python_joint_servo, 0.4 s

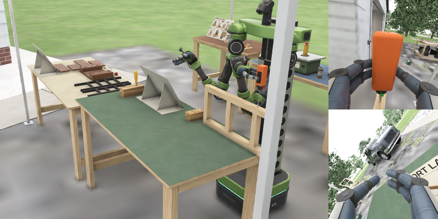R joints 41 8 136 99 -67 91, 534 -338 1168, 97 22 -6, 11 -69 -71, 12, tips 0 -15 146, 12 14 147, -12 14 147. L joints -4 33 128 -59 -85 111, 512 419 1240, -9 99 -11, 100 10 3, 35, tips 0 27 145, 12 -25 146, -12 -25 145. Torso joints 500. Base. Camera 1955 1692 1815, -51 -77 -38, -84 55 0
right.servo_j([0.716, 0.148, 2.372, 1.733, -1.165, 1.584])
right.gripper.move(0.012)
right.move_thumb(0.000, -0.015, 0.146)
right.move_index(0.012, 0.014, 0.147)
right.move_middle(-0.012, 0.014, 0.147)
left.servo_j([-0.069, 0.584, 2.236, -1.035, -1.477, 1.943])
left.gripper.move(0.035)
left.move_thumb(0.000, 0.027, 0.145)
left.move_index(0.012, -0.025, 0.146)
left.move_middle(-0.012, -0.025, 0.145)
torso.move(0.500)
base.move(0.000, 0.000, 0.000)

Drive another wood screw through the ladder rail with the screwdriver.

right.servo_j([0.711, 0.151, 2.372, 1.727, -1.163, 1.588])
right.gripper.move(0.013)
right.move_index(0.012, 0.015, 0.147)
right.move_middle(-0.012, 0.015, 0.147)
left.servo_j([-0.063, 0.566, 2.233, -1.020, -1.482, 1.957])
left.gripper.move(0.020)
left.move_thumb(0.000, -0.010, 0.126)
left.move_index(0.012, 0.004, 0.134)
left.move_middle(-0.012, 0.003, 0.135)
torso.move(0.499)
